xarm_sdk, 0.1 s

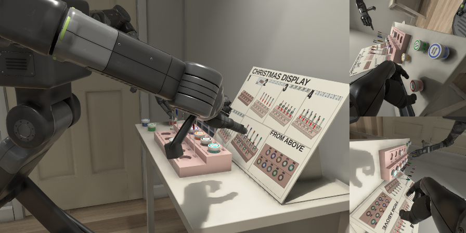R 533 -215 177, 71 50 -50, -57 82 0, 25, tips 15 19 125, 15 74 126, 6 44 74, -10 41 66, -21 39 60. L 316 363 42, 51 12 -85, -24 97 0, 28, tips 15 -18 124, 15 -77 125, 6 -43 74, -10 -41 66, -22 -39 59. Base. Camera 488 -840 367, -13 96 -26, 99 13 0
right.set_servo_cartesian([532.7, -215.5, 177.4, 179.4, 60.2, -145.6])
right.set_gripper_position(220)
right.move_thumb(14.8, 19.1, 124.6)
right.move_index(15.0, 74.4, 125.6)
right.move_middle(6.3, 43.6, 73.8)
right.move_ring(-9.6, 40.6, 66.3)
right.move_little(-21.2, 38.6, 59.6)
left.set_servo_cartesian([315.7, 362.7, 41.9, -179.9, 31.4, -166.2])
left.set_gripper_position(244)
left.move_thumb(15.1, -17.5, 124.1)
left.move_index(15.3, -76.8, 125.2)
left.move_middle(5.9, -43.4, 74.4)
left.move_ring(-9.9, -40.7, 65.7)
left.move_little(-21.7, -39.3, 59.3)
base.move(0.0, 0.0, 0.0)

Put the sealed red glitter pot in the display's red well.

right.set_servo_cartesian([532.8, -215.3, 177.4, 179.4, 60.2, -145.6])
right.set_gripper_position(219)
right.move_thumb(14.9, 19.2, 124.6)
right.move_middle(6.3, 43.7, 73.1)
right.move_ring(-9.6, 40.6, 66.5)
right.move_little(-20.6, 38.7, 58.8)
left.set_servo_cartesian([316.0, 363.2, 31.7, -179.9, 31.5, -166.2])
left.set_gripper_position(225)
left.move_thumb(15.1, -20.0, 124.1)
left.move_index(15.4, -74.3, 125.2)
left.move_middle(5.7, -43.5, 74.1)
left.move_ring(-9.9, -40.7, 65.8)
left.move_little(-21.3, -39.2, 58.5)
base.move(0.1, 0.0, 0.0)
